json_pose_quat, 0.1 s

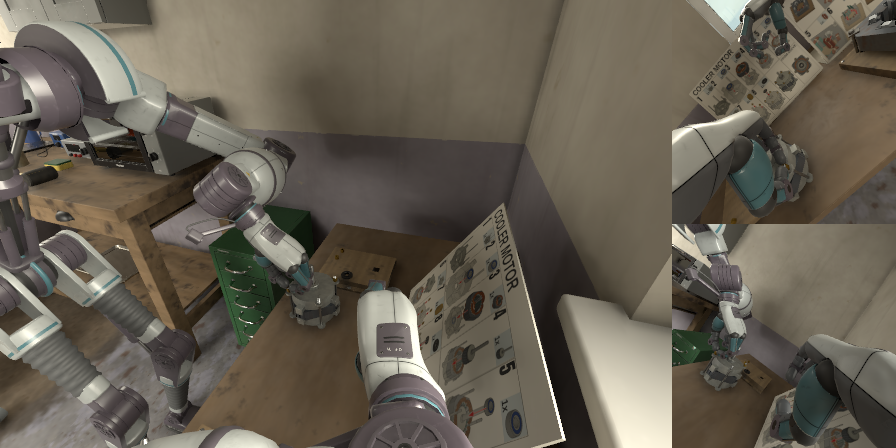R 771 -63 169, -9 56 -82, -14 81 57, 19, tips 24 31 133, 25 86 135, 8 54 93. L 554 93 79, 3 17 -98, -98 18 0, 0, tips 24 -45 133, 28 -70 135, 9 -54 88. Base. Camera 811 -359 535, -27 82 -51, 96 28 -4
{"right": {"position": [0.771, -0.063, 0.169], "rotation": [0.024, 0.081, -0.951, -0.296], "gripper": 0.019, "thumb": [0.024, 0.031, 0.133], "index": [0.025, 0.086, 0.135], "middle": [0.008, 0.054, 0.093]}, "left": {"position": [0.554, 0.093, 0.079], "rotation": [0.068, -0.636, 0.767, 0.056], "gripper": 0.000, "thumb": [0.024, -0.045, 0.133], "index": [0.028, -0.070, 0.135], "middle": [0.009, -0.054, 0.088]}, "base": [0.000, 0.000, 0.000]}

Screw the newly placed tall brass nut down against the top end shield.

{"right": {"position": [0.771, -0.064, 0.169], "thumb": [0.024, 0.030, 0.133], "middle": [0.008, 0.055, 0.093]}, "left": {"position": [0.556, 0.093, 0.078], "rotation": [0.073, -0.529, 0.844, 0.047], "thumb": [0.024, -0.048, 0.132], "index": [0.028, -0.067, 0.134], "middle": [0.009, -0.055, 0.087]}}
